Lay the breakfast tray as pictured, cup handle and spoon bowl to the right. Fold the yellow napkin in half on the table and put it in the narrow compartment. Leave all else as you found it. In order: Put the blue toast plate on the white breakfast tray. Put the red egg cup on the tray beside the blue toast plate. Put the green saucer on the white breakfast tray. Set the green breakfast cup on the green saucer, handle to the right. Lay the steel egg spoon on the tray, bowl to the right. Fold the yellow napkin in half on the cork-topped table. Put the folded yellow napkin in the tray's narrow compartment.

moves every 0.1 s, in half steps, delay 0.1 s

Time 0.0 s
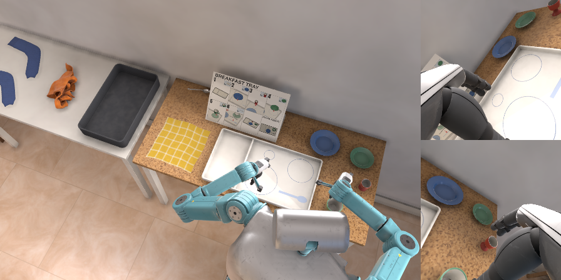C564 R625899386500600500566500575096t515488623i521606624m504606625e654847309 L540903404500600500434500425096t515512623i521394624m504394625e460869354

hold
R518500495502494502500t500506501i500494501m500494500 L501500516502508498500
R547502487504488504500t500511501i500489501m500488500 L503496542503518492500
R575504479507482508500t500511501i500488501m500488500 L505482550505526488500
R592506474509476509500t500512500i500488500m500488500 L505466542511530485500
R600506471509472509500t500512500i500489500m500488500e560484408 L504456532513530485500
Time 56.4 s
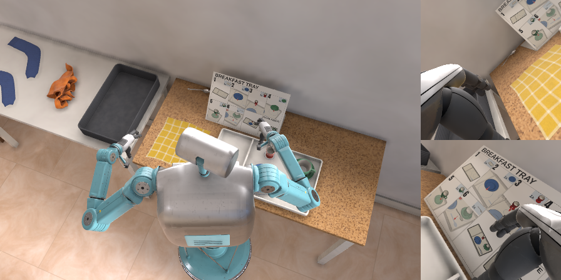C564 R541927471474594520487476596096t515491624i521602625m504603625e590903372 L385914448511597524461526412096t515512623i521394624m504394625e362886347

B504506512
B510514526
B515524543
B519531555
B522535563
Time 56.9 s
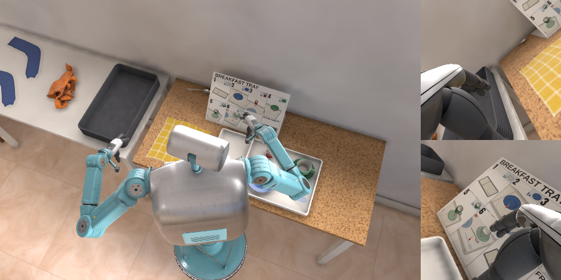C564 R517927483471594517474476593096t515491624i521602625m504603625e576903393 L365914441507597525473526407096t515512623i521394624m504394625e355886336

B523537566
B522536563
B519532556
B515525546
B510517532
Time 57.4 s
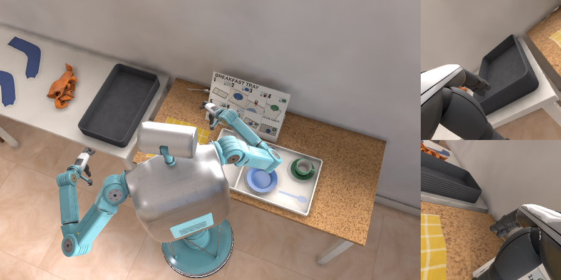C564 R472927498468594510455476586096t515491624i521602625m504603625e552903420 L332914424502597526493526404096t515512623i521394624m504394625e346886321

B505508515
hold
hold
hold
hold
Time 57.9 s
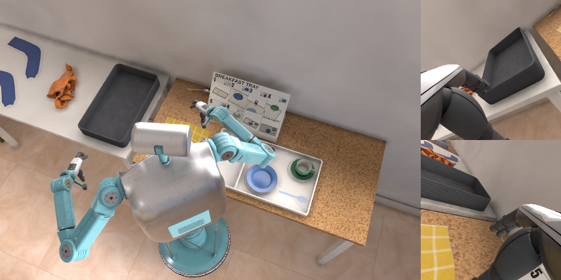C564 R464927499468594509452476584096t515491624i521602625m504603625e544903427 L328914419501597526497526403096t515512623i521394624m504394625e344886316

hold
hold
hold
R500508500e502504502 L500508500e500508502
R500522500e505514506 L500522500e502524502
R500540500e507528505 L500538500e504540504
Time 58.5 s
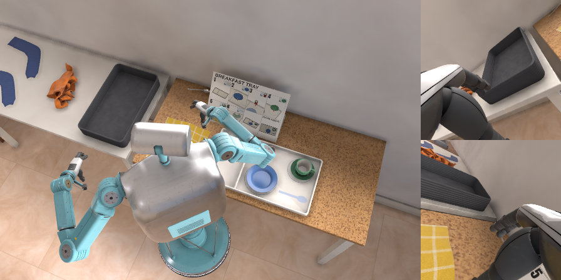C564 R464929499468594509451476584096t515491624i521602625m504603625e544904427 L327915419501597526497526403096t515512623i521394624m504394625e344888316

R500548500e507536505 L500548502e506548503
R500550500e507538505 L500552502e507550505
R500544500e505538506 L500546500e506548503
R500532500e505534508 L500532498e504544504
R500516500e505518508 L500516498e504526502
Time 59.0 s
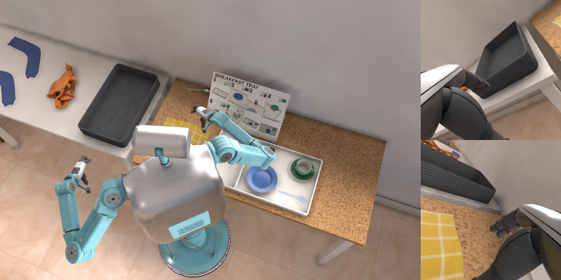C564 R464940499468594509451476584096t515491624i521602625m504603625e546912428 L327927420501597526497526403096t515512623i521394624m504394625e346898317

R500504500 Le502508502
hold
hold
hold
R498498520504514498500t500502500m501499500
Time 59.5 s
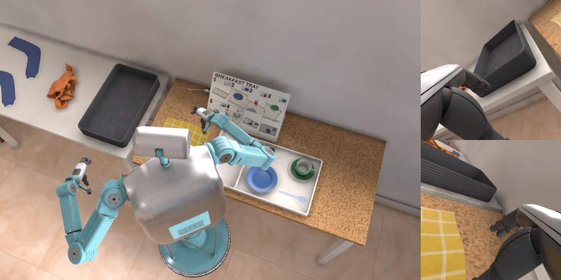C564 R464942499468594509451476584096t515491624i521602625m504603625e547914429 L327929419501597526497526403096t515512623i521394624m504394625e346902317

R496492543510528497500t500508500i500494500m501493500
R493490553512534497500t500513500i500489500m500488500
R493490557514534497500t500513500i500489500m500488500
R493492555514534495500t500512500i500490499m500488500
R493494553514536495500t500513500i500489500m500488500
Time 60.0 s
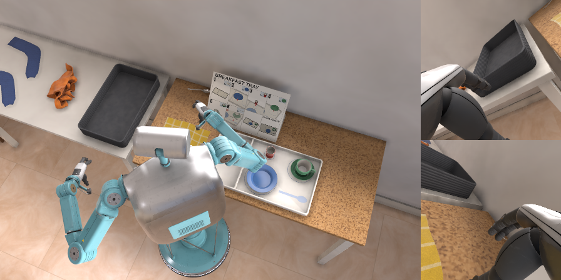C564 R463940510473594523471469591074t515503624i521592626m504592625e534924429 L327929419501597526497526403096t515512623i521394624m504394625e346902317

R495496553514536495500t500514500i500489500m500488500
R495498551513534493500t500512500i500488500m500488500
R497498551513534493500t500510500i500488500m500488500
R499500550515534493500t500509500i500488500m500488500
R501502552515534493500t500509500i500488500m500488500
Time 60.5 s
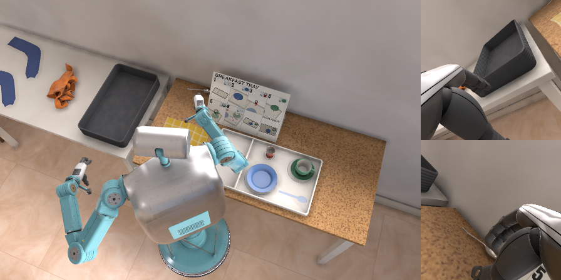C564 R462939527490590542502458591035t515522624i521572626m504572625e509932432 L327929419500597526497526403096t515512623i521394624m504394625e346902317

R501504552513534493500t500509500i500494500m500495500e446500529
R505506550513534493500t500503500i500494500m500495500e470490545
R511506551513536491500t500504500e479486552
R515506553513534491500t500501499i500497499m500498499e473482555
R515506553513534491500t500507498i500495498m500497499e473478555
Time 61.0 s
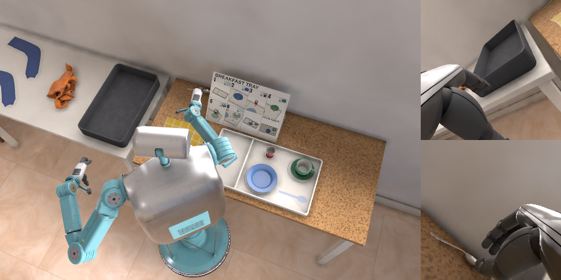C564 R464940540510585552524448582017t515530625i521562626m504562625e500931441 L327929419500597526497526403096t515512623i521394624m504394625e346902317

R517508551511534491500t500501500i500499500m500499500e469474557
R519510550511534489500t500504499i500497500m500498500e467468559
R516512547511534489500t501507498i500495499m500498499e463462558
R516514541511530491500t500499500i500502500m500501500e461460552
R517524533506518495500t499497502e471472535
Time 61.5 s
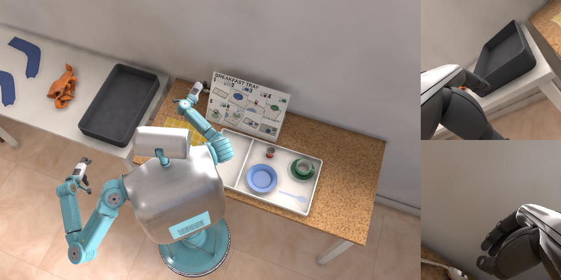C564 R470942555537576554543435562005t516538622i521556624m504559624e489921459 L327929419501597526497526403096t515512623i521394624m504394625e346902317

R517530527t499495502m500502501e486484519
R509522515500500500500
hold
hold
hold
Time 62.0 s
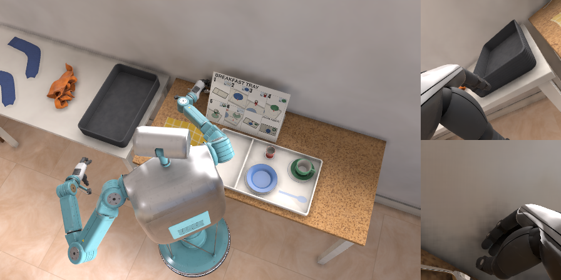C564 R473947559541574553546433559013t515533624i521561625m504561625e487919462 L327929419501597526497526403096t515512623i521394624m504394625e346902317

R504512502t500503500i500498500m500497500
R508522503t500505500i500496500m500495500
R507526505t500505500m500495500
R507526505t500505500i500496500m500495500
R504524504t500505500i500496500m500495500
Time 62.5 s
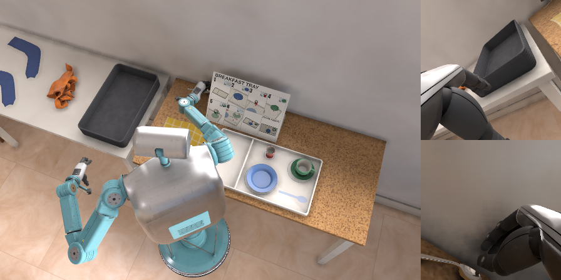C564 R474951560541574553546433559004t515538624i521558625m504556625e487918462 L327929419501597526497526403096t515512623i521394624m504394625e346902317

R502522502t500505500i500496500m500495500
R500520500i500495500
R498518498t500501500m500499500
R487510489t500505498i500497499m500498499
R474504480t501510496i500495497m500497498
